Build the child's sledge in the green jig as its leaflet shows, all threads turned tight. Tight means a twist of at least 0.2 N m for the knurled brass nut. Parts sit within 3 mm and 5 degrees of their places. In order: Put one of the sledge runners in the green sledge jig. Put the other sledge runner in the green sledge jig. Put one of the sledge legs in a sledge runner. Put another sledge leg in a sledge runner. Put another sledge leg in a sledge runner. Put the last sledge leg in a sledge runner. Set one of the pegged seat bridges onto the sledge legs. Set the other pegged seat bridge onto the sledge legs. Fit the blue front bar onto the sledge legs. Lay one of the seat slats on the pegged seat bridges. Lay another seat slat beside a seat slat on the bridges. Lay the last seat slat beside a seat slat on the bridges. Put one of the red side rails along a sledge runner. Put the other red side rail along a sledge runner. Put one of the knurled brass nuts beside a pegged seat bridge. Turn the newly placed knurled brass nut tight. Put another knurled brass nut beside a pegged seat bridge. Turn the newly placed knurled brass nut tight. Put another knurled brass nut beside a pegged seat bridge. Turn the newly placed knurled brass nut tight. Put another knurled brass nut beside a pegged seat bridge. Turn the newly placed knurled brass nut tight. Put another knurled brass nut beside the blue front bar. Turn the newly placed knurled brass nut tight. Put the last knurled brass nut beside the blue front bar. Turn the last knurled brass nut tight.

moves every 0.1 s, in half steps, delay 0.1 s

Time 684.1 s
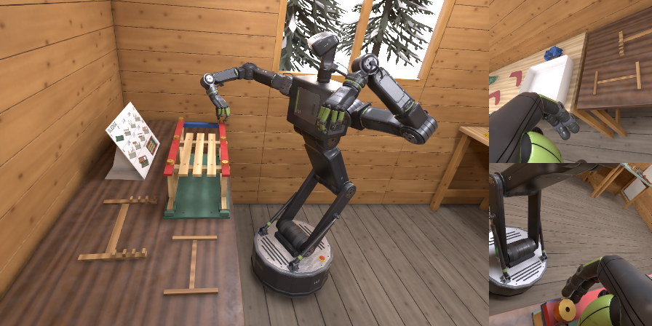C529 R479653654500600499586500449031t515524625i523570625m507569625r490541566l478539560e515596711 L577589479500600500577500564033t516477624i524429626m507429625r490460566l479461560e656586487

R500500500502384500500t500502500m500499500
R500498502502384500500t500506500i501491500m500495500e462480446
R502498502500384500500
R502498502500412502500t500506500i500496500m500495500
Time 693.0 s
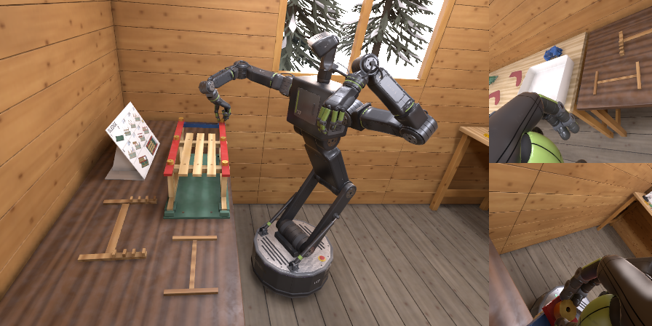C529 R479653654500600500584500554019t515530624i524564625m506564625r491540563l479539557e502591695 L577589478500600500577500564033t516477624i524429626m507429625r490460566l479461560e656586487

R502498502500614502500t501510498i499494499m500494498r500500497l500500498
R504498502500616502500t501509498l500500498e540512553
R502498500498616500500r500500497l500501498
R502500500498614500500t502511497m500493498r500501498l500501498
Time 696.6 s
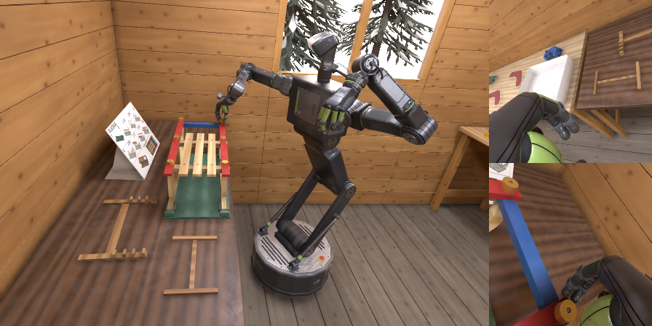C529 R479653653501600500425501567032t515523624i523570626m507570625r490541564l478539559e515596711 L577589478500600500577500564033t516477624i524429626m507429625r490460566l479461560e656586487

R502498500498390502500e615544570
R502496500498396502500r500499501
R500498500498400502500
R500498502498406500500
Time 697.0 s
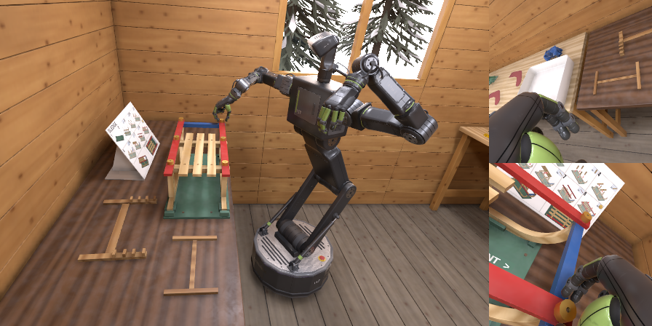C529 R479653653501600500400501493032t515523624i523570626m507570625r490541565l478539559e536604725 L577589479500600500577500564033t516477624i524429626m507429625r490460566l479461560e656586487

R500498502498412500500e541514513
R498498500498414500500
R498498500496414500500
R498498502498416500500
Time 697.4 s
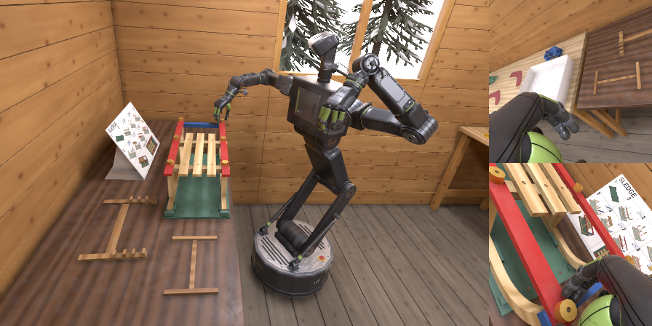C529 R480653653500600501426501433032t515523624i523570626m507570625r490540566l478539559e545607728 L577589479500600500577500564033t516477624i524429626m507429625r490460566l479461560e656586487

R498498502498410500500e463498487
R500498500498404500500
R500498500498398500500
R500500500500390500500
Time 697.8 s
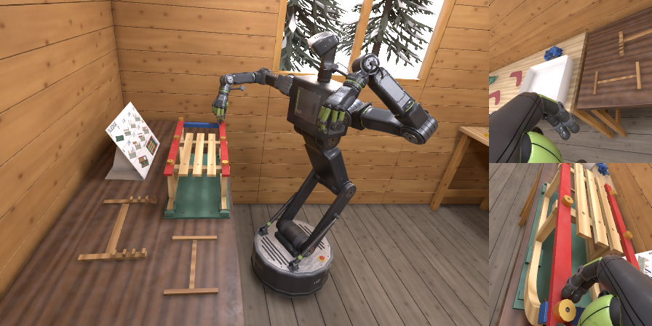C529 R479653654500600500483500402032t515523624i523570626m507570625r490540566l478539559e538605726 L577589479500600500577500564033t516477624i524429626m507429625r490460566l479461560e656586487

R500498500500384500500
R500498500500384500500
R500498500500384500500
R500498500500384500500
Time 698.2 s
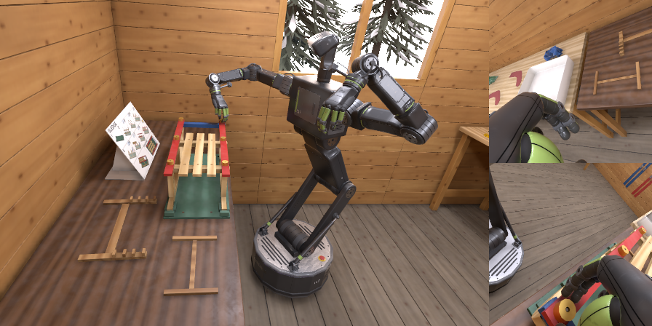C529 R479653654500600500561500421032t515523624i523570626m507570625r490540566l478539559e520598715 L577589479500600500577500564033t516477624i524429626m507429625r490460566l479461560e656586487

R502498500502384500500e435478430
R502498502502384500500
R500498502502382502500t500509500i500495500m500495500e458480443
R500500502502384502500t500510500
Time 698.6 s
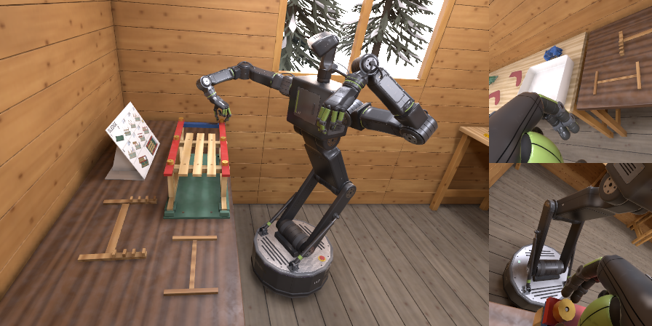C529 R479653654500600499600500493032t515523624i523570626m507570625r490540566l478539559e507593701 L576589478500600500577500564033t516477624i524429626m507429625r490460566l479461560e656586487

R500498502502402500500t500504500i500494500m500495500
R502498500502444500500t500499500i500495500m500494500
Rt500503499i500498499m500498499
Rt500510497i500497498m499497498r500501498l501500498
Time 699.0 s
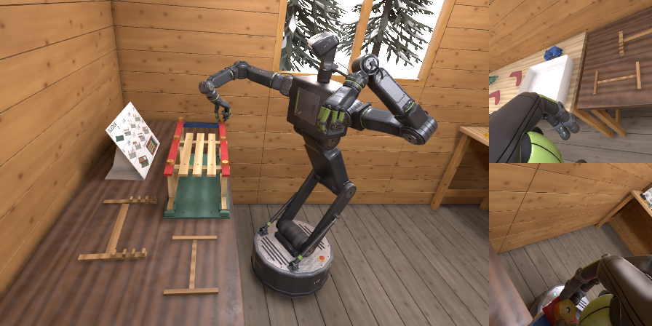C529 R479653654500600500583500556022t515528624i524564626m507565626r490540566l478539559e502591695 L577589478500600500577500564033t516477624i524429626m507429625r490460566l479461560e656586487

Rt500511497r500500497
R500498502500516500500t500509498r500500497l501500497
R502498502500558500500i499496499m500496499r500500497e509498513
R504498502500594500500r500500497l500500498
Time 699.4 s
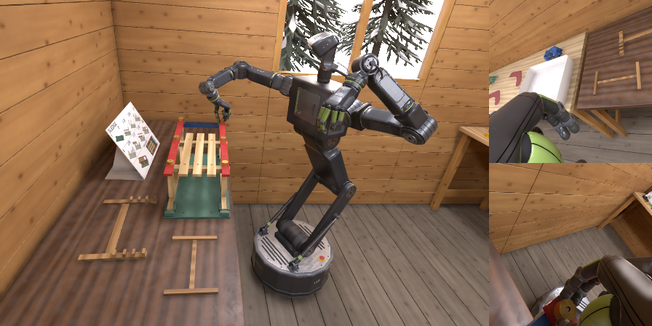C529 R479653653500600500584500554020t515530624i524565625m506566625r490540563l479539557e502592695 L576589478500600500577500564033t516477624i524429626m507429625r490460566l479461560e656586487

R504498502498608502500r500500497l500500498
R504498502498610502500
R504498502500610500500t501509498r500500497l500501498
R504498500500610500500
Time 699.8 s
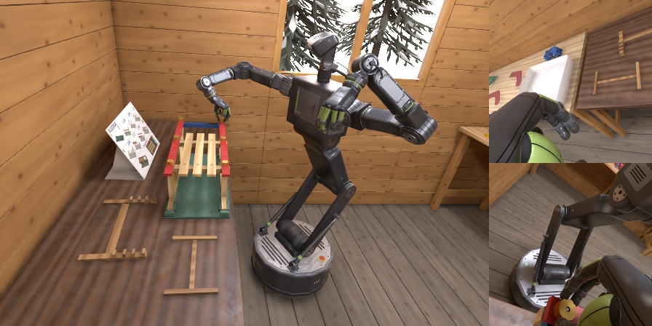C529 R479653654499600500598501482020t514530624i524564625m506565625r490540560l479540554e508594703 L577589479500600500577500564033t516477624i524429626m507429625r490460566l479461560e656586487

R502498500500610500500t502510497i499496499m500495498r500501498l500501498
R502498498498610500500r500501498l500501498
R502498498498610500500
R502498498500608502500t501511497r499501499l500501499e586532550
